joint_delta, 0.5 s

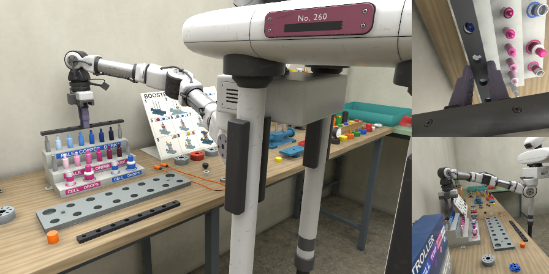R joints 20 108 -88 60 -74 101 -42, 857 123 1036, -1 0 -100, -99 12 1, 21. Torso joints 588. Base. Camera -190 576 1292, 67 -69 -28, -72 -69 0

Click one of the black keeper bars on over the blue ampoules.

R507486496516496483512479 B500500500
